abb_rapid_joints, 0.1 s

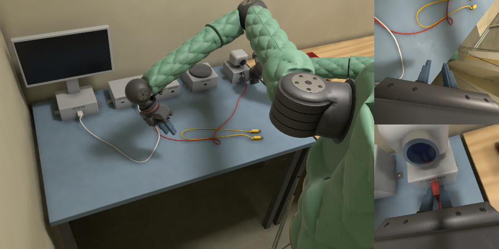R joints 74 -4 -104 70 -141 47 65, 835 374 36, 55 38 -75, 57 -82 0, 17. L joints 89 12 114 125 86 97 -159, 280 618 141, 9 -51 -85, -37 -81 45, 28. Torso joints 746. Base. Camera -611 412 1042, 72 11 -69, 20 -98 5
T_ROB_R: MoveAbsJ [73.5,-4.5,-104.3,70.0,-141.4,46.9,65.0], vmax, fine, tool0;
T_ROB_R: g_MoveTo 17.0;
T_ROB_L: MoveAbsJ [88.7,12.5,113.8,125.0,85.7,96.6,-158.7], vmax, fine, tool0;
T_ROB_L: g_MoveTo 27.9;
Set_torso [746.4];
Set_base [0.0,0.0,0.0];

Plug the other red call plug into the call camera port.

T_ROB_R: MoveAbsJ [73.8,-5.3,-104.8,68.2,-141.3,45.6,65.1], vmax, fine, tool0;
T_ROB_R: g_MoveTo 0.0;
T_ROB_L: MoveAbsJ [88.7,12.4,113.8,124.8,85.7,96.6,-158.5], vmax, fine, tool0;
Set_base [0.0,-0.1,0.0];
